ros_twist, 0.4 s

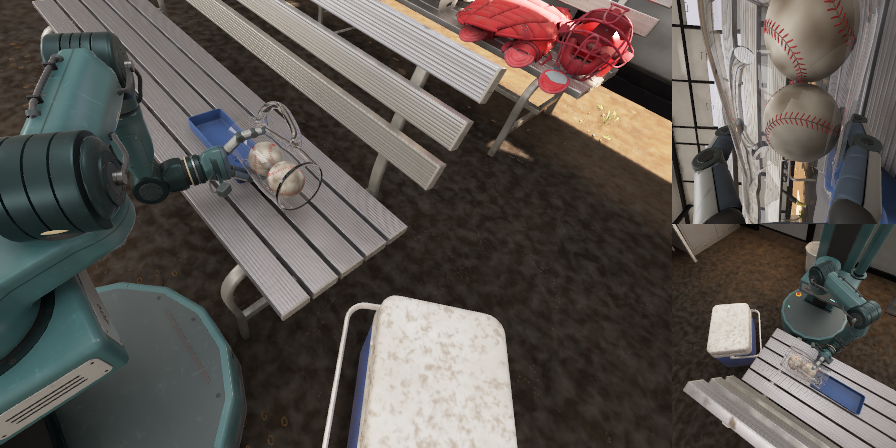R 517 177 465, 97 -26 2, -1 -10 -99, 96, tips 0 -51 124, 10 61 123, -10 59 123. Camera 247 -320 982, 43 40 -81, 76 -64 8

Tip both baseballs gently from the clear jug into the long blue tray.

twist: {linear: {x: -0.001, y: 0.004, z: 0.004}, angular: {x: -0.06, y: 0.00, z: 0.00}}
gripper: {position: 0.082}
thumb: {thumb_x: 0.000, thumb_y: 0.000, thumb_z: 0.000}
index: {index_x: 0.000, index_y: 0.000, index_z: 0.000}
middle: {middle_x: 0.000, middle_y: 0.000, middle_z: 0.000}
